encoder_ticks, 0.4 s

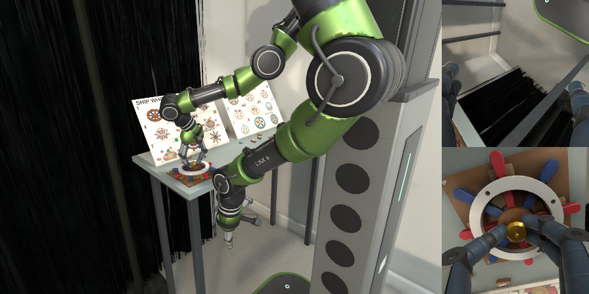R joints -46 31 43 -22 -107 -33, 448 103 846, 1 1 -100, 19 98 1, 17, tips 0 -17 145, 12 16 146, -12 17 146. L joints 2 -40 91 1 -43 -72, 177 138 738, 34 -60 -72, -17 71 -68, 126, tips 0 75 145, 12 -74 147, -12 -74 147. Torso joints 761. Base. Camera -269 587 1225, 71 -62 -35, -67 -74 -4
1525,2399,2537,1800,833,1671,17,0,-17,145,12,16,146,-12,17,146,2072,1596,3083,2056,1563,1232,126,0,75,145,12,-74,147,-12,-74,147,761,0,0,2048

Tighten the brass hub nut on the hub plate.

1606,2436,2472,2186,807,2252,2,0,-3,139,12,7,143,-12,6,142,2069,1595,3084,2056,1562,1235,126,0,75,145,12,-74,147,-12,-74,147,761,0,0,2048
